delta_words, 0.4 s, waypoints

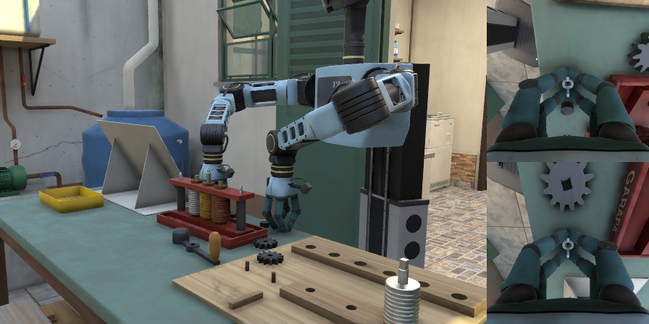R -92 344 1353, 0 100 0, -73 0 -69, 0, tips 19 -6 130, 19 8 130, -19 7 130, -19 -7 131. L 101 346 1148, 0 100 0, -72 0 -69, 0, tips 19 7 130, 19 -7 130, -19 -7 130, -19 7 130. Base. Camera 363, 0 15 99, 100 0 0

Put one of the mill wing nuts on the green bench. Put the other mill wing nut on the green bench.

R left 1 up 5 tipaway 0 open 10t500492500i500508500m500508500r500492500 L left 2 up 7 near 1 open 11t500509500i500491500m500491501r500508500
